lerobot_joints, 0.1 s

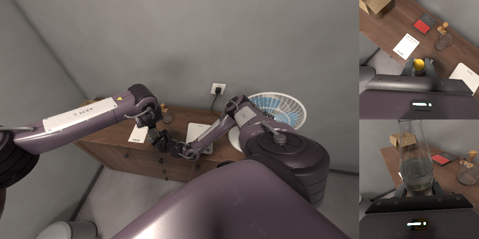R joints 57 47 -123 101 53 -35 -116, 532 -146 78, 91 23 -34, 25 -97 1, 55. L joints 93 -7 -97 82 -75 -31 -14, 522 -148 224, 57 -11 -82, -18 -98 0, 30. Torso joints 789. Camera 119 -48 696, 52 -38 -76, -58 -81 0
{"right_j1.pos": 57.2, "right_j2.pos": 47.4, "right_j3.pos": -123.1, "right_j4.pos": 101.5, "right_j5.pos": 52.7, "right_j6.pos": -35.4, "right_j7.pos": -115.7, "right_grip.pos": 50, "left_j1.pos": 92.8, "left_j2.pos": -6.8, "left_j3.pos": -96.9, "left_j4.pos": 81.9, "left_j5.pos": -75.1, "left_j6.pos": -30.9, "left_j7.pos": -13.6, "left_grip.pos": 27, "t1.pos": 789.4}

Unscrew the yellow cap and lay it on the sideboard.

{"right_j1.pos": 57.4, "right_j2.pos": 47.9, "right_j3.pos": -123.0, "right_j4.pos": 101.9, "right_j5.pos": 52.1, "right_j6.pos": -35.3, "right_j7.pos": -115.1, "right_grip.pos": 47, "left_j1.pos": 94.8, "left_j2.pos": -7.0, "left_j3.pos": -98.0, "left_j4.pos": 82.3, "left_j5.pos": -74.5, "left_j6.pos": -28.7, "left_j7.pos": -12.8, "left_grip.pos": 1, "t1.pos": 788.0}
